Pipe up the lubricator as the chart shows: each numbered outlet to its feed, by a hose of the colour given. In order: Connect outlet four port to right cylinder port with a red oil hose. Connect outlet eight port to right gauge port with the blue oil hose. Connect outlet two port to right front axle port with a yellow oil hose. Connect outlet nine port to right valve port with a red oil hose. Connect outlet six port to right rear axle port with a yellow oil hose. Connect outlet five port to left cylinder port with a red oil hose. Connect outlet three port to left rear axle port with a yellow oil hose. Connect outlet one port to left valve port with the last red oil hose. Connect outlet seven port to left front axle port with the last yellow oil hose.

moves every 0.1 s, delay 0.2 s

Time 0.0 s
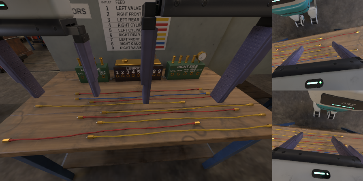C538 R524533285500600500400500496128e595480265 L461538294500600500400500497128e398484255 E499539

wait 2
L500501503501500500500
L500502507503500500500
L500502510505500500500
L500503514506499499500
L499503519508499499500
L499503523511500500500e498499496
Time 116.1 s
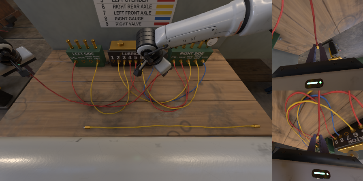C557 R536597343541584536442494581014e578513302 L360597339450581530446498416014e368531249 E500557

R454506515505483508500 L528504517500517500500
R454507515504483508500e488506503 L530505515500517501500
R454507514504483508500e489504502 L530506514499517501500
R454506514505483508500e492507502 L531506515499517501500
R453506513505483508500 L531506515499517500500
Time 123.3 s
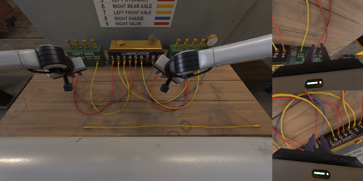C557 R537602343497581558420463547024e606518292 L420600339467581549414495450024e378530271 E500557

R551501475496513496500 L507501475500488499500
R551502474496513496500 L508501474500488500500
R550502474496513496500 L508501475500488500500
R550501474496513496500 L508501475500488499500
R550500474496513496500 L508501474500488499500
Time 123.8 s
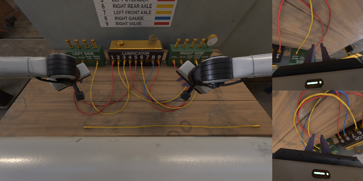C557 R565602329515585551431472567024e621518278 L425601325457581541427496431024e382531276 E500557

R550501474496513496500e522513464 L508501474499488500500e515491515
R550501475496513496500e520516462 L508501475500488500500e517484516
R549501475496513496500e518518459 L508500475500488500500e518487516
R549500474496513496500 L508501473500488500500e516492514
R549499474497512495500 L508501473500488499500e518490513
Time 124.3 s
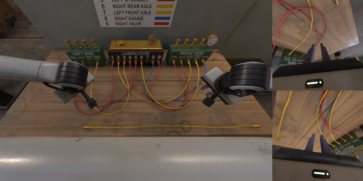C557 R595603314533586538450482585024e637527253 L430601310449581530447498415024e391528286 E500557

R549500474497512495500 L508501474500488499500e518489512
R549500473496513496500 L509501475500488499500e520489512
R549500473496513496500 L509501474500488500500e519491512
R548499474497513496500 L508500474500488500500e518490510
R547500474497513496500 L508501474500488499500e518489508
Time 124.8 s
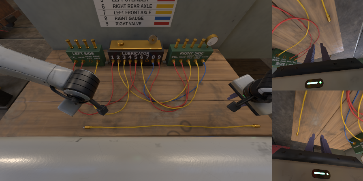C557 R622602299546586523470491595024e641535229 L435602295445581519467499406024e402522293 E500557

R548499474496512496500 L508501475500488499500e519489508
R548500474496512496500 L508503477500489499500e519489507
R545504475497512496500 L508506479500490499500e519491507
R539508478498511497500 L507508480499491500500e516500507
R527516485498507497500 L506516484499492500500e513513507
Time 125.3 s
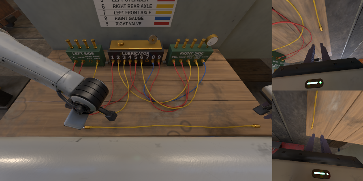C557 R646603287554584507491497600024e639540214 L439603283443582508486500401024e410517296 E500557

R515524491498504498500e501494500 L504525487500494499500e510521506
R507526497e503490507 L502527493500497499500e507518506
R502524499e503492507 L501524498e505516504
R499514500 L500514500
hold
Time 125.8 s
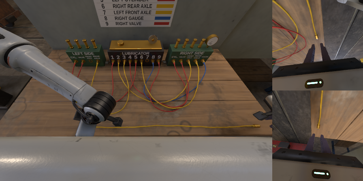C557 R657614281558582499501500600024e639540211 L441614276443582502497500400024e418524300 E500557

hold
R500500500
R500502500 L501501500500499500500
R497509500 L502509500500497500500
R495517499e503492510 L502517500500495500500
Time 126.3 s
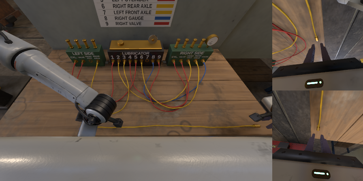C557 R656616281557582500501500600024e639538212 L441616276443582502497500400024e418526301 E500557

R497519499e503491512 L501519500500496500500
R499518500e503492512 L500518500
R499515500 L500515500
R499512500 L500512500
R500507500 L500507500
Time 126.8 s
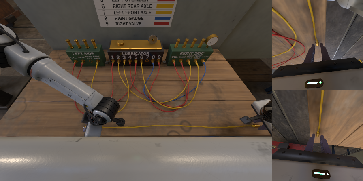C557 R655625280558582500501500600024e640535219 L442625277443582499502500400024e420533302 E500557

hold
hold
R500500499501500500476 L500500500500500500476
hold
hold
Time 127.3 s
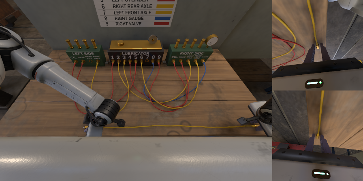C557 R655627280558582500500499600024e640535219 L442627277443582499502500400024e420534302 E500557

hold
hold
hold
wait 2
R498487501 L502486500
R495472502500499500500 L504472501500501500500
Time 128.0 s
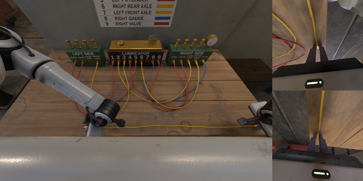C557 R655627280557582500500499600014e640535219 L442627277443582499502500400014e420534302 E500557

R491460504500495500500 L505460504500504500500
R488456510500492500500 L503456510500508500500
R482466524499491500500 L495466525500509500500
R476479539499491500500 L486479539500509501500
R473486547499491499500 L481486547500509501500
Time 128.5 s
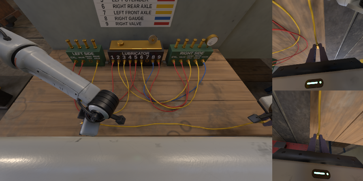C557 R651611283557582505493499600014e639535212 L443611279444583503495500400014e418523301 E500557

R473488548500492500500 L480489548500508501500
R473489547501492500500 L480489547501508500500e477487484
R473490547501492500500 L480489547501508500500e480488485
R473490547500492500500e492491547 L480489548501509500500e482491486
R472489547500491500500 L480490548501509500500e486494488
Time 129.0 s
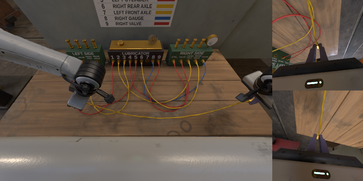C557 R635602309556582514476500597014e640533242 L433602305444582512478500402014e402513291 E500557

R471489546501491500500 L482491547501511500500
R469491544501490501500 L483492546500513501500
R467494539500489501500 L486496542500515501500
R465496534501488501500 L490499536501517500500
R459499529501486501500 L495500528501517500500
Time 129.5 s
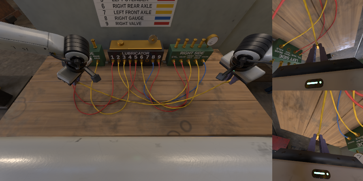C557 R620597331553582522462500592014e634529261 L423597328447582521462499408014e396511286 E500557

R453501526501484501500e484496525 L497500522500515500500
R450503523502482502500e484495522 L498502519500514500500
R448505519502481502500e485499519 L498503518500514500500e488511493
R448505516501481502500 L500503517500515500500
R447505516501482502500 L500504516500516500500
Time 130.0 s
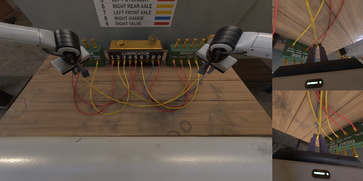C557 R597597347543582537438498578014e625527276 L419597344455582536436499423014e392512282 E500557

R448506515501482502500 L501505516500517500500
R447506515501481502500 L502506515500517500500
R447506515501481502500 L502506515500518500500e489510491
R447506515501481502500 L502506515500518500500e488513490
R447505515501481502500 L502506514500517500500e490510491
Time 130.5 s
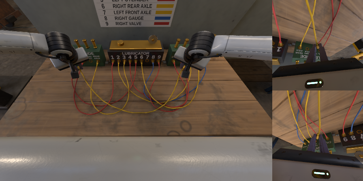C557 R567600356525583550415495552014e615528286 L420600353468582547416498446014e386516278 E500557

R447506514501482502500 L502506513501516500500
R447506513501482502500 L502505513501514500500
R448506514501482502500 L502506513500513500500
R455508515501484502500 L502508514499514500500
R464512516501487502500 L502512515500514500500
